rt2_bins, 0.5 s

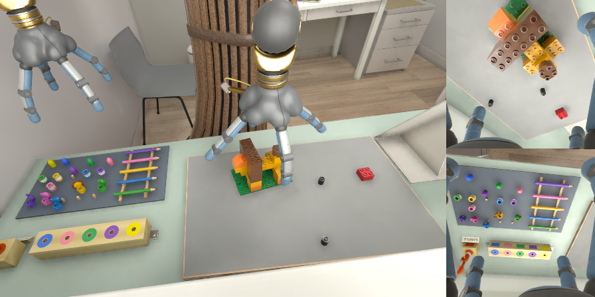R 586 -40 269, 0 0 -100, 0 100 0, 195, tips 0 -110 179, 109 0 179, 0 109 179, -109 0 179. L 415 463 164, 1 -1 -100, -65 -76 0, 190, tips 0 104 179, 146 0 158, 0 -105 179, -146 0 157. Base. Camera 807 642 595, -55 -45 -71, -56 82 -9

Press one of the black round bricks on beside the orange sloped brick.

0 128 128 128 128 128 128 0 128 128 128 128 128 128 128 128 128 128 128 128 109 161 121 128 128 128 54 128 121 128 128 128 128 128 143 128 128 128 128 128 128 128
